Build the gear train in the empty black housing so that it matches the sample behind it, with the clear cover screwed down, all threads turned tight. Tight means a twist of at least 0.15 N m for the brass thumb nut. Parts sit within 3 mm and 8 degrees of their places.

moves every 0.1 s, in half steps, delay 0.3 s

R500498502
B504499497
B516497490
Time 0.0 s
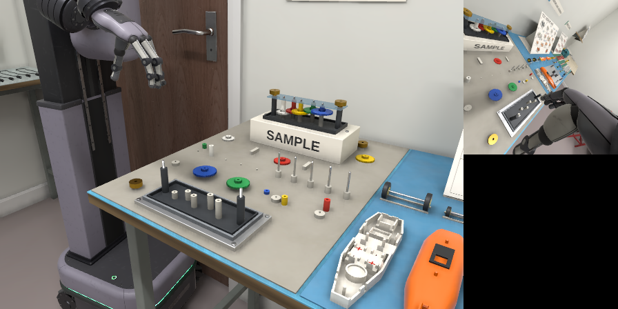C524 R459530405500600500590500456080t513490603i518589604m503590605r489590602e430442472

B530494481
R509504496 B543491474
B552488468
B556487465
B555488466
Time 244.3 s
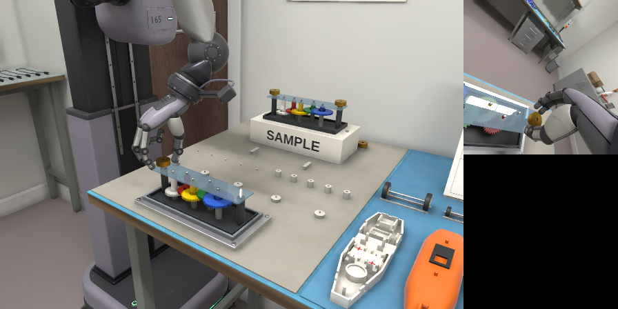C524 R469563393500600500414500449030t513518604i520560605m505561605r492534555e463451414

R499498506502388502500
R501500506502386502500
R503500505502380498500
R505500505500370498500
R505498507501362496500
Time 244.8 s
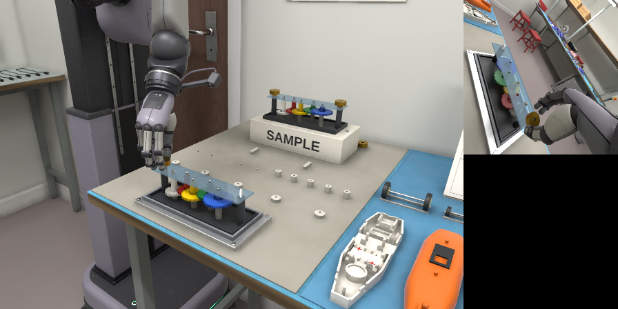C524 R469563394499600500478499403030t513517604i520560605m505561605r492534555e469446426

R505498507501358496500
R503498507501362496500
R499500504498376498500
R498500502498392500500e384514455
R498498502498402500500e391520462
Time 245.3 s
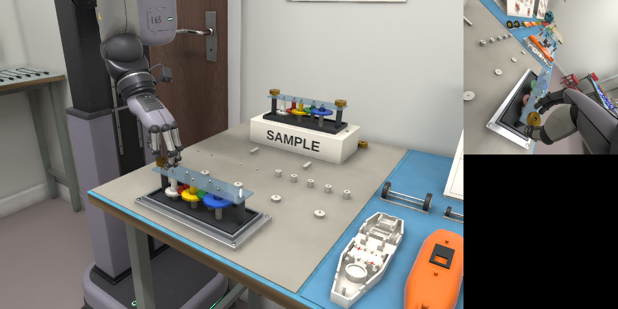C524 R470563394500600501572501431030t513517604i520560605m505561605r492534555e451445410

R498498498496410499500e439516478
R497500495496416499500e513508496
R496500497498418502500
R499500504500404502500
R499500506502386502500
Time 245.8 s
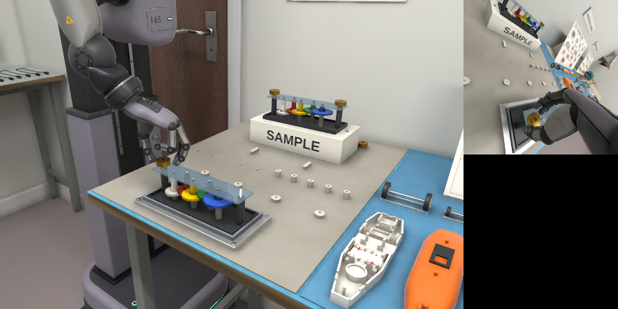C524 R470563395501600500600499499030t513517604i520560605m505561605r492534555e429448401

R497500507502380502500
R495500505502390502500
R495500503502420502500
R497500504
R500498502500482500500
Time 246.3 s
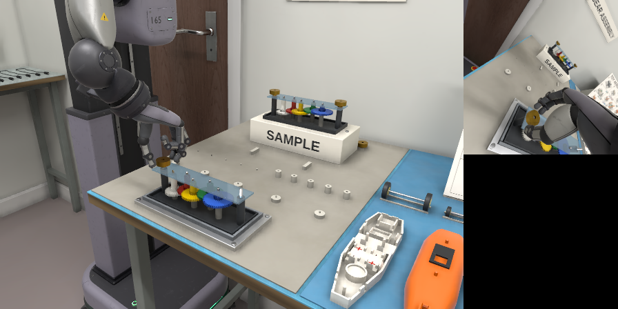C524 R470563394501600499574500567030t513517604i520560605m505561605r492534555e446450404

R500498502t500501500i499499500m500499500
Rt500505500i499495500m500495500
hold
Rt500505500i500495500m500495500
Rt500504500i500495500m500495500
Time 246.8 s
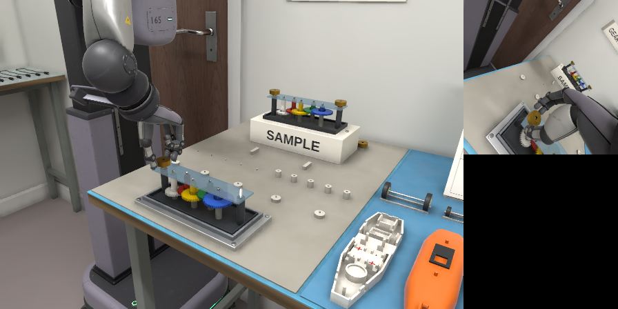C524 R469563394500600500553500585030t513518604i520560605m505560605r492534555e453453405

Rt500499500i500495500m500495500
Rt500503499i500498499m500498499
Rt501510497i499496498m500496497r500500499
Rt501518495i499494498m500494497r500500497
Rt501518495i499493498m500493497
Ri499492498m499492497
